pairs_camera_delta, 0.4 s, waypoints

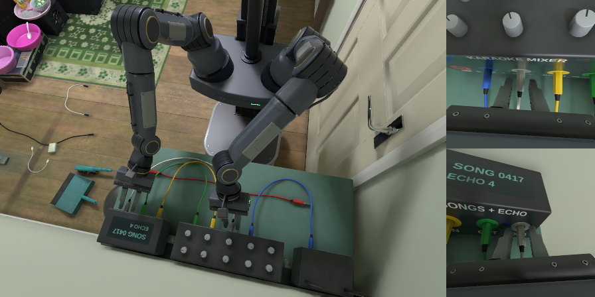R -307 185 805, -34 91 23, -93 -30 -21, 27. L 27 233 770, 8 83 55, -96 -9 27, 27. Base. Camera 859, -4 -40 -92

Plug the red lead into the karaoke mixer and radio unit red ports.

R: position x=+1 y=-11 z=-9 rotation rx=-0.5 ry=+0.6 rz=+0.6 | L: position x=+3 y=-11 z=-10 rotation rx=-0.2 ry=-0.3 rz=-0.4 | base forward=+0 left=+0 turn_left=+0.0
